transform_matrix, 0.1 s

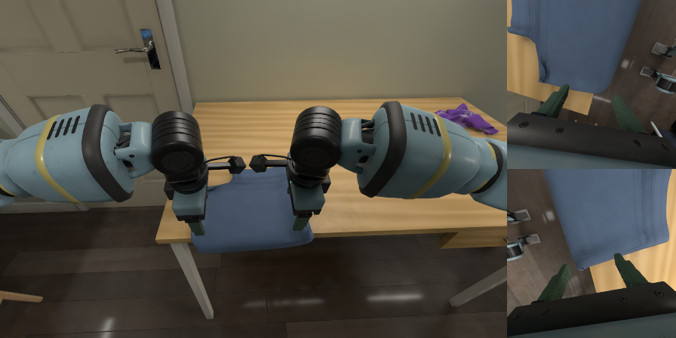R 515 -90 886, 17 0 -99, 98 5 17, 77. L 505 112 883, 16 2 -99, -99 -5 -16, 77. Base. Head 0 43. Camera 207 0 1286, 73 0 -68, 0 -100 0
right matrix: -0.046 0.985 0.168 0.515 0.999 0.046 0.004 -0.090 -0.004 0.168 -0.986 0.886; gripper: 0.077
left matrix: 0.057 -0.986 0.159 0.505 -0.998 -0.055 0.017 0.112 -0.008 -0.159 -0.987 0.883; gripper: 0.077
base: 0.000 0.000 0.000
head: 0.000 0.751

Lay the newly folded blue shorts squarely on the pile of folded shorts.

right matrix: -0.037 0.949 0.312 0.500 0.999 0.036 0.010 -0.097 -0.002 0.312 -0.950 0.887
left matrix: 0.050 -0.952 0.303 0.491 -0.999 -0.044 0.024 0.106 -0.009 -0.304 -0.953 0.884
